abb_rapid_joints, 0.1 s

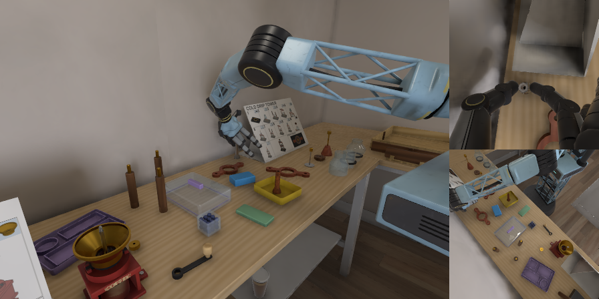R joints -36 74 -55 67 27 48 166, 948 5 77, 19 -49 -85, -97 -23 -9, 19, tips 0 -22 176, 30 124 157, 0 20 178, -30 122 160. Torso joints 470. Camera 0 687 467, 79 -51 -34, -54 -84 -1
MoveAbsJ [-35.5,73.7,-54.8,67.4,26.9,48.5,165.6], vmax, fine, tool0;
g_MoveTo 19.1;
Set_thumb [0.0,-22.1,176.1];
Set_index [30.3,124.4,157.0];
Set_middle [0.0,20.3,178.0];
Set_ring [-30.3,121.9,159.5];
Set_torso [470.4];

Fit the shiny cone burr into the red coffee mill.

g_MoveTo 0.0;
Set_thumb [0.0,-15.6,176.1];
Set_index [30.3,124.7,157.0];
Set_middle [0.0,14.7,178.0];
Set_ring [-30.3,124.6,157.5];
